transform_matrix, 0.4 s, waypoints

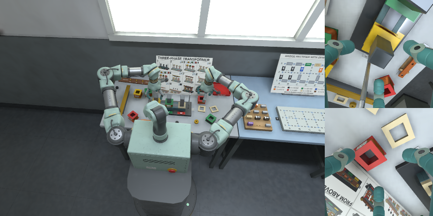R 546 -249 104, 5 5 -100, -41 91 3, 75, tips 0 -46 147, 39 22 146, -39 23 147. L 488 100 148, 2 -1 -100, -51 -86 0, 77, tips 0 46 147, 40 -23 147, -41 -23 146. Base. Camera -364 -79 1175, 58 9 -81, 11 -99 -3
right matrix: -0.909 -0.414 0.050 0.546 -0.412 0.910 0.051 -0.249 -0.067 0.026 -0.997 0.104; gripper: 0.075; thumb: 0.000 -0.046 0.147; index: 0.039 0.022 0.146; middle: -0.039 0.023 0.147
left matrix: 0.862 -0.507 0.015 0.488 -0.507 -0.862 -0.010 0.100 0.018 0.001 -1.000 0.148; gripper: 0.077; thumb: 0.000 0.046 0.147; index: 0.040 -0.023 0.147; middle: -0.041 -0.023 0.146
base: 0.000 0.000 0.000

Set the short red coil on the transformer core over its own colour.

right matrix: -0.396 -0.918 0.028 0.561 -0.918 0.396 0.025 -0.240 -0.033 -0.016 -0.999 0.087; gripper: 0.079; thumb: 0.000 -0.047 0.147; index: 0.042 0.023 0.146; middle: -0.041 0.023 0.147
left matrix: 0.862 -0.507 0.012 0.476 -0.507 -0.862 -0.009 0.147 0.015 0.001 -1.000 0.200; thumb: 0.000 0.047 0.147; middle: -0.040 -0.022 0.146
